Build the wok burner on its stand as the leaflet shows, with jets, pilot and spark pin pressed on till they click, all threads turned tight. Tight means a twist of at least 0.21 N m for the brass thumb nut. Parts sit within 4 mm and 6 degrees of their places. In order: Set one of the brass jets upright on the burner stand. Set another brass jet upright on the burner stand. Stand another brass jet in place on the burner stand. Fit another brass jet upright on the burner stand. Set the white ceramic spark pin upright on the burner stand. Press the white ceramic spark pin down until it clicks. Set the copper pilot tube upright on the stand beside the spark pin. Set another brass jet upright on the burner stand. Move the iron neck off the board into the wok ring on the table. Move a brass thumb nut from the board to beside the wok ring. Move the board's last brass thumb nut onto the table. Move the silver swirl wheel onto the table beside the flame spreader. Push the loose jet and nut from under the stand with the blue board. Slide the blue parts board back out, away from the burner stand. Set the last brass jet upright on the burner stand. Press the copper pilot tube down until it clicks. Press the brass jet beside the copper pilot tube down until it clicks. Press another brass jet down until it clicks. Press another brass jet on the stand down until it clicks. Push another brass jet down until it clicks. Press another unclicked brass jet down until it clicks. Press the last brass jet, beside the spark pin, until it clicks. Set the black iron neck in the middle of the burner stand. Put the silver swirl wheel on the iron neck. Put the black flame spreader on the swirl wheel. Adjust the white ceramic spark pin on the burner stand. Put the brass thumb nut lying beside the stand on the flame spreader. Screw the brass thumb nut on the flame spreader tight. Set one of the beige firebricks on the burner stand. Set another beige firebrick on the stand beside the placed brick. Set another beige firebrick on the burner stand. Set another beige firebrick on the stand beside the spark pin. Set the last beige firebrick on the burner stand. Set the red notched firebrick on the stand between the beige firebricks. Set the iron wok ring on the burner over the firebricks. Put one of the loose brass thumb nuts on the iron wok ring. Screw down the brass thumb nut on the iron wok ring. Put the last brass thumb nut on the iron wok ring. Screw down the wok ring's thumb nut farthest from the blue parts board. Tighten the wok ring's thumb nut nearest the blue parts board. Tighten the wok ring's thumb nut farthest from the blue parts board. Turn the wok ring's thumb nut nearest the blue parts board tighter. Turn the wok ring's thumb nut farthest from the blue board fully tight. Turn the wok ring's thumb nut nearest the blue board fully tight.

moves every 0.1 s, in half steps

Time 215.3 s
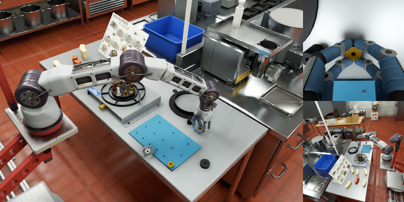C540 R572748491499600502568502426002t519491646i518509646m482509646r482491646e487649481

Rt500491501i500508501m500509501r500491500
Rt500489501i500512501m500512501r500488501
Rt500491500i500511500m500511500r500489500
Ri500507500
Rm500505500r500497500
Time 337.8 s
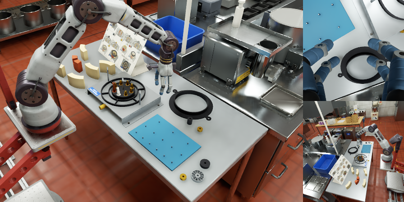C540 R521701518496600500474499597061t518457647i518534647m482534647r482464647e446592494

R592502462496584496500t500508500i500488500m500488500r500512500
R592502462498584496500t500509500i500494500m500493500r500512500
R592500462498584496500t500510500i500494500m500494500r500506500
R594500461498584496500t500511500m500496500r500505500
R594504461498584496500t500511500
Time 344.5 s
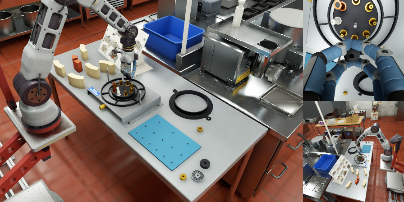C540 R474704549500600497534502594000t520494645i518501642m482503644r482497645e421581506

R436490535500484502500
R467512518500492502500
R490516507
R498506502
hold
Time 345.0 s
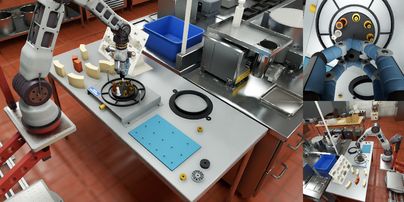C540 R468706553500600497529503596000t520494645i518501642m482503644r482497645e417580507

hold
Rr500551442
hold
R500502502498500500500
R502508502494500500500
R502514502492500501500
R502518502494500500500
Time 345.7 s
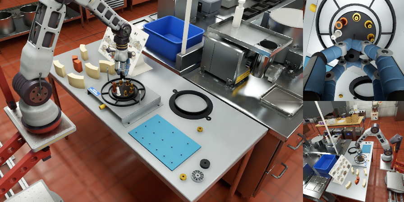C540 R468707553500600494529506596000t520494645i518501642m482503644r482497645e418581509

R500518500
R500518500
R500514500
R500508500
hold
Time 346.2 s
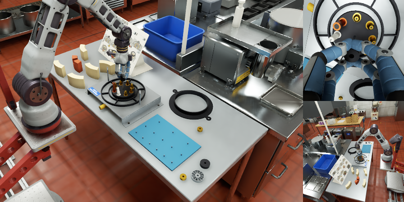C540 R468711553500600493529507595000t520494645i518501642m482503644r482497645e420583512

hold
hold
R500510500
R500524500
R500540500
R500550500
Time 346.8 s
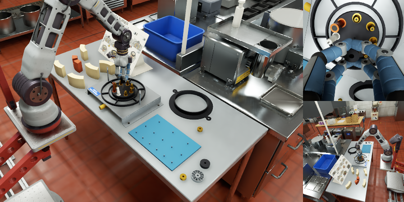C540 R468716553499600493529507596000t520494645i518501642m482503644r482497645e422585514

R500554500
R500552500
R500538500
R502524498
R500510498
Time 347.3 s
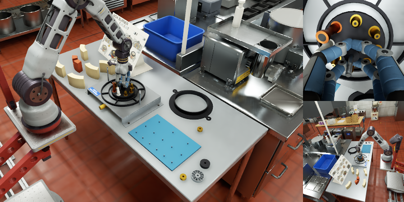C540 R468727553499600493529507596000t520494645i518501642m482503644r482497645e428590519

hold
hold
hold
R502500500t498537470i500457458m500454454r500548450
Rt498521486i500475482m500472479r500529477
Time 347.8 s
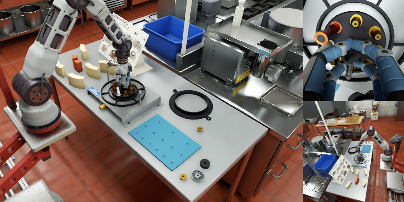C540 R468728553500600493529507596000t520494645i518501642m482503644r482497645e428590519

Rt499497499i500505501m500503499r500498498
Rt499488501i500517504m500516502r500484501
Rt499488502m500516503
Rt499489503i500518505m500516504r500484503
Rt499496501i500509502m500507502r500493501
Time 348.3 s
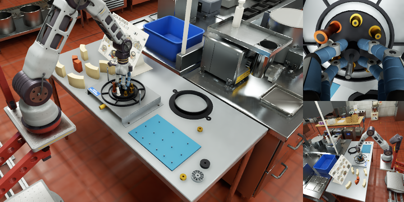C540 R468728553499600493529507596019t519482646i518517646m482517646r482483646e428590519

Ri500503500m500502500r500498500
Ri500499500m500499500
Rt500501500m500499500r500501500
R500492500
R500476500
R500450500
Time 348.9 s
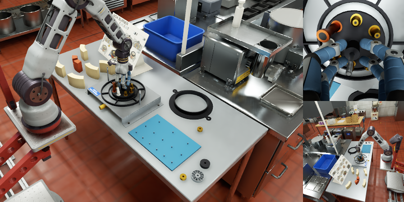C540 R468726553499600493529507596022t518482647i518519647m482519647r482481647e427589518

R500424500
R507414489500504498500
R520422471500514498500
R538446443500526498500
R556476416500538498500
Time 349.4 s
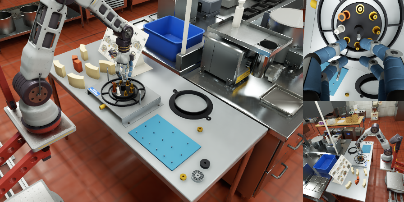C540 R472707547500600493538506592022t518482647i518519647m482519647r482481647e420581507

R567496399502544498500
R571500393502548498500
R571500393500548496500
R571502395500548496500
R571500395502548496500
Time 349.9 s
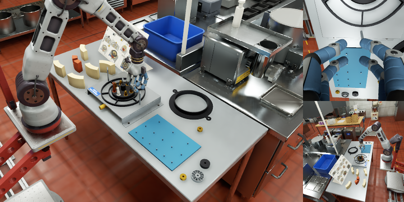C540 R491706519500600495574504568022t518482647i518519647m482519647r482481647e427581494

R571500395502548498500
R571500395500546498500
R571502395500546498500
R569500393500548496500
R569500395500548496500
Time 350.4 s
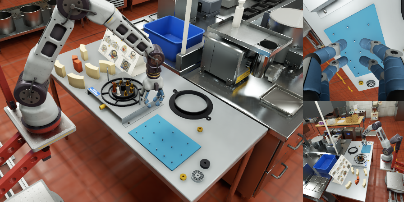C540 R510706491500600497596501529022t518482647i518519647m482519647r482481647e438585482

R571500395500548498500
R571502395500546498500
R569500395500546498500
R569500395502548498500
R571500395502548498500
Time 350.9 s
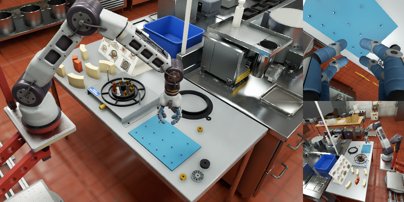C540 R529706463500600498599500485022t518482647i518519647m482519647r482481647e450594469

R571500393500548498500
R569500395500546498500
R569502395500546500500
R569504395500548500500
R571510397500548498500
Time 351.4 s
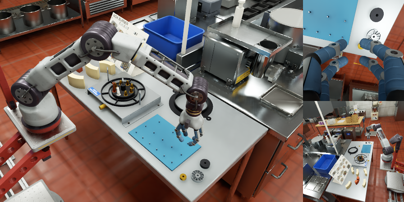C540 R548706434499600499583500444022t518482647i518519647m482519647r482481647e463610455

R560534412502540498500
R542574437500528498500
R524602464500516498500
R509612485
R502596498
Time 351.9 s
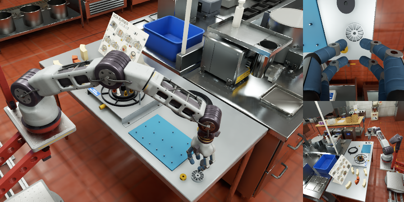C540 R558726419500600501568501426021t518482647i518519647m482519647r482481647e474631445

R500566502
R500536500
R500516500
hold
hold
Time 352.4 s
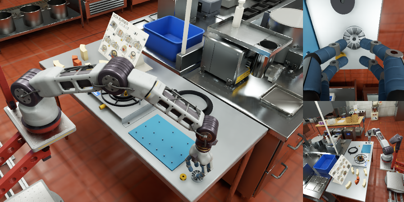C540 R558736420500600500568500427021t518482647i518519647m482519647r482481647e475636445

hold
hold
R500498502
hold
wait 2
R504514502t500497500i500503500m500503500r500497500
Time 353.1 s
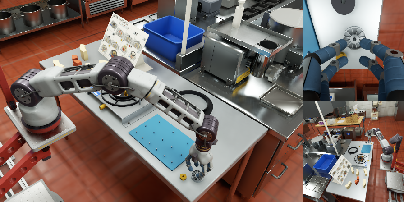C540 R558735420500600500568500427021t518482647i518519647m482519647r482481647e475635445

R508530503t500493500i500506500m500507500r500494500
R510544505500502502500t500490500i500509500m500510500r500490500
R508548505t500489500i500511500m500511500r500489500
R506544504t500489500i500512500m500512500r500488500
R502530502t500490500i500511500m500510500r500489500
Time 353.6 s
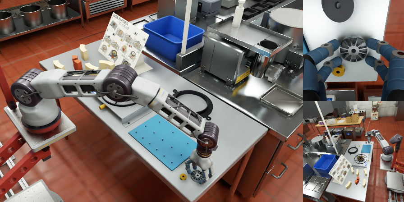C540 R560746421500600500567501426050t518467647i518532647m482533647r482468647e478644445

R500516500m500507500r500493500
hold
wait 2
Rt500502500i500498500m500498500r500502500
Rt500506500i500495500m500495500r500505500
Rt500509500
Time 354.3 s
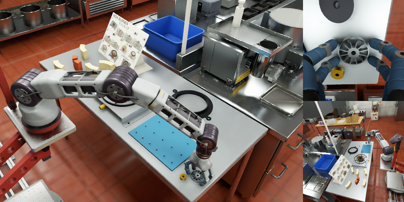C540 R560748421500600500567500426053t518466647i518535647m482535647r482465647e479645445

Rt500505500i500495500m500495500r500505500
Rt500505500i500494500m500495500r500505500
Rm500495500r500505500
Rt500505499i500494499m500494499r500505499
Rt500515495i500479493m500480494r500519494
Rt500524491i500466486m500468487r500532487
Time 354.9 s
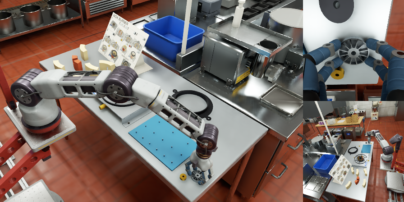C540 R560748421500600500567500426040t518472646i518528646m482528646r482473646e479645445

Ri500469488m500470489r500529489
Rt500519493i500473490m500474491r500525491
Rt500517495i500475492m500477493r500523493
Rt500516495i500477492m500478493r500521493
R500496500t499515496i500478493m500480494r500520494
R500484500i500479494r500519495
R498466504498496500500
R484450525500484500500t500515496m500481495
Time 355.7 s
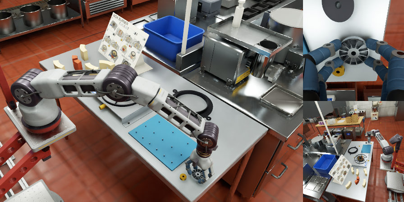C540 R560744421500600500568500427040t518472646i518528646m482527646r482472646e478642445

R465440551500468500500t500514496i500480494m500482495r500518495
R451440574500454500500i500481494
R442444588500446500500t500513496i500481495m500483495r500517495
R436448593500442500500i500482495
R434448595500440502500r500516495
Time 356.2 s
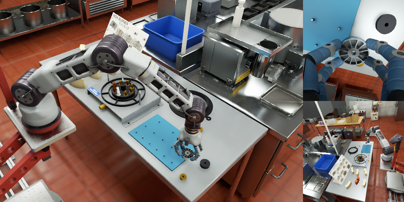C540 R547729440501600499592499461040t519472646i518528646m482528646r482473646e469617456

R434450595500440502500
R434448595502442502500
R436448593502442502500
R438448595500442502500
R441450598500442500500
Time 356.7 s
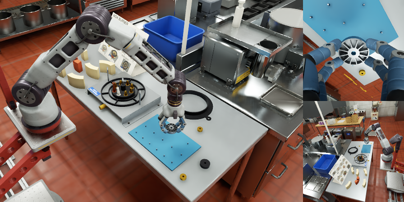C540 R529716466500600499599500515040t519473646i518528646m482528646r482473646e454597470

R441454600502440500500
R439460601502440502500
R435466601500440502500
R431474601500438502500
R429480599500436502500
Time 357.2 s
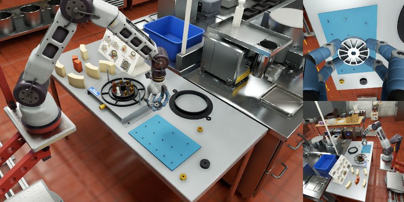C540 R512706493500600499575500566040t519473646i518528646m482528646r482473646e439585483

R427488597500436502500
R423494598502436500500
R425496598502436502500
R427498601500436502500
R429500603500436502500
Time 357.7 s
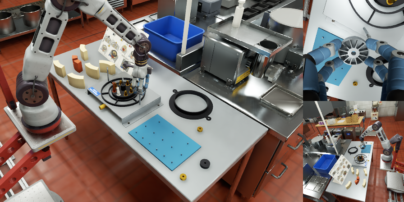C540 R494704516500600499530501595040t519473646i518528646m482528646r482473646e426580493

R429500603502434502500
R429500601502434502500
R431498601502438500500t499513496i501482494m501483495r501516495
R436500593502444500500i501482494m501483495r501516495
R445506578500450502500i501482494m501483495r501516495
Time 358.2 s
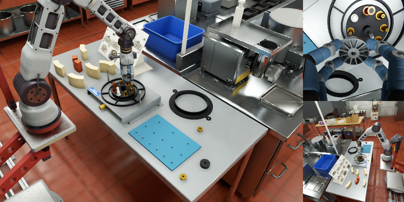C540 R473705546500600499467501594040t519473646i518528646m482528646r482473646e418579503

R465516551500468502500i501481495m501483495r501517495
R486524523502486502500t499514496i501480495m501482495r501518495
R496518506502496500500i501480495m501481495r501518495
Ri501480494m501482495r501518495
Ri501481494m501482495r501517495
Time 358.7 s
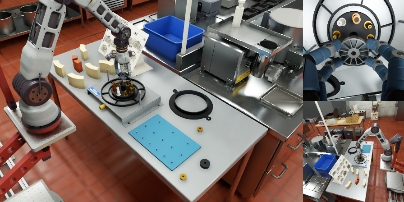C540 R468709553500600499452501588040t518473646i518528646m482528646r482473646e418580508

Rt500513496i501481494m501483495r501516495
R500500498i501482494m501483495r501516495
R500508498i501482495m501483495r501516496
R500514498i501482495m501483495r501516495
R500518500i501481495m501483495r501516495
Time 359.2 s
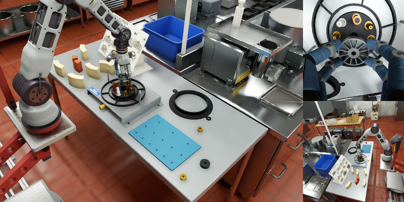C540 R468711552500600499452500588040t519473646i518528646m482528646r482473646e419581508

R500516500i501482495m501483495r501516495
R500516500i501481495m501483495r501516495
R500516500500502500500i501481494m501482495r501516495
R500512500i502481494m502482494r502516495
Ri502481495m502482495r502516496
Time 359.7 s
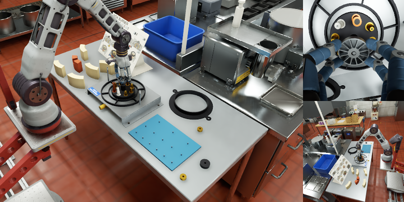C540 R468714552500600499453500588040t519473646i518529646m482528646r482473646e421583510

Ri502481494m502482495r502516495
Ri502481494m502482495r502517495
R502502500i502481494m502482495r502517495
R502516500i502481494m502482495r502517495
R500534500i502481494m502482495r502516495
R500540500i502481494m502482495r502516495
R500540500t499514496i502479494m502481494r502518495
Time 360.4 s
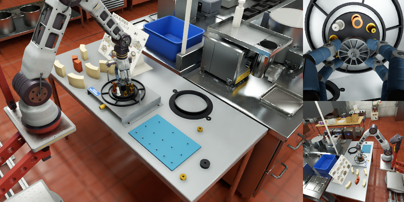C540 R468720552500600499453500588040t519473646i518529646m482528646r482473645e424585513

R500520498t499516495i502477493m502479493r502520494
Ri502477493m502478493r502520494
Ri502477493m502479493r502520494
Ri502477493m502479493r502519494
R502500500t499512497i501483496m501484496r501515497
Rt500504499i500494499m500494499r500505499
Rt500499500i500501500m500501500r500499500
hold
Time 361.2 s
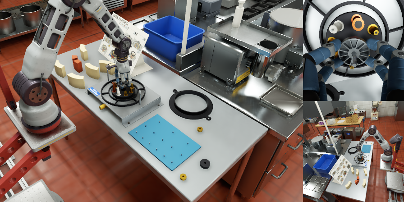C540 R468723552500600499453500588042t519472646i518530646m482529646r482473646e425586514

Rt500499500r500499500
Rt500499500i500500499m500500499r500499500
Rt500497500i500502500m500502500r500497500
Rt500492500i500506500m500507500r500493500
Ri500507500m500507500
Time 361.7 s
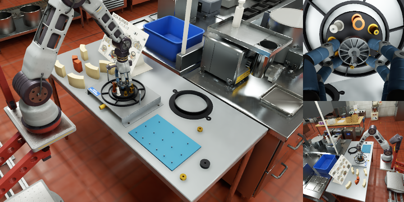C540 R468723552500600499453500588050t519468646i518534646m482532646r482469646e425586514

Ri500504500m500505500r500495500
Ri500501501r500497501
hold
R498498500
R500482500i500499500
R500462500
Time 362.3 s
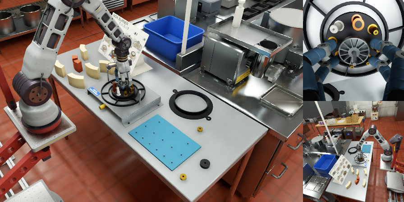C540 R468721552500600499453500588058t519463646i518537647m482537646r482463647e424585513

R500434500
R506416494500504500500
R532434464500526500500
R563470429500550500500
R580494408500564502500
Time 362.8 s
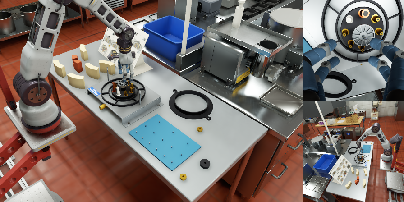C540 R475706545500600500470500595058t519463646i518537647m482537646r482463647e420580503

R581498402498568500500
R583500402498570500500
R583500402498570498500
R585502402498570498500
R583500402500568498500
